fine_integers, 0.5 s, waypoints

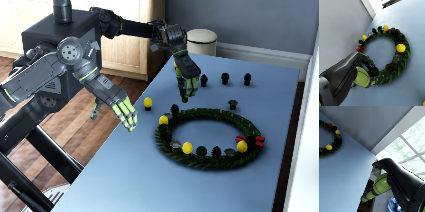R 382 -412 1076, 0 0 -100, 100 0 0, 96, tips 15 -12 123, 21 106 124, 4 106 125, -13 107 122, -28 104 102. L 438 136 896, 0 0 -100, -79 62 0, 27, tips 15 -27 124, 24 -69 125, 6 -69 125, -10 -42 56, -22 -42 51. Base. Camera 847 -1455 1775, -26 83 -50, 95 31 2
38156,-41169,107550,-22196,-22202,30,9600,1496,-1205,12306,2111,10566,12424,395,10633,12532,-1254,10669,12162,-2815,10436,10223,43785,13552,89594,-13773,28231,-53,2727,1535,-2673,12404,2388,-6919,12505,578,-6881,12478,-1047,-4224,5607,-2197,-4206,5062,0,0,0

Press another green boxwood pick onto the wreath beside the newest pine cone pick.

38157,-41160,107552,-22202,-22211,32,9600,1492,-1201,12307,2112,10562,12425,393,10631,12533,-1256,10666,12164,-2816,10434,10224,43912,13495,86037,-13766,28215,-62,1281,1809,-5269,11520,2198,-5555,12117,621,-5640,11959,-1068,-4247,5585,-2158,-4205,5054,18,-12,-2
